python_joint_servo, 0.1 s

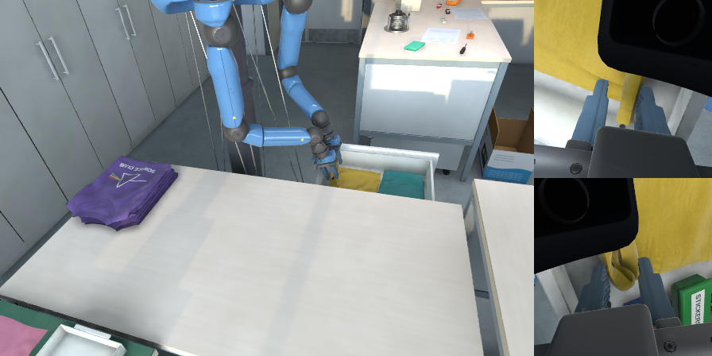R joints -49 -6 86 -7 -60 -60, 350 57 727, 31 19 -93, 88 32 36, 30. L joints -25 -27 102 -14 -59 -40, 311 159 726, 35 6 -93, -88 -33 -35, 30. Torso joints 726. Base. Camera 940 -1015 1713, -52 58 -63, 78 62 -8
right.servo_j([-0.854, -0.104, 1.504, -0.126, -1.047, -1.042])
right.gripper.move(0.030)
left.servo_j([-0.435, -0.467, 1.786, -0.242, -1.027, -0.694])
left.gripper.move(0.030)
torso.move(0.726)
base.move(0.000, 0.000, 0.000)

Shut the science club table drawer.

right.servo_j([-0.862, -0.129, 1.563, -0.127, -1.083, -1.037])
left.servo_j([-0.460, -0.489, 1.837, -0.245, -1.063, -0.675])
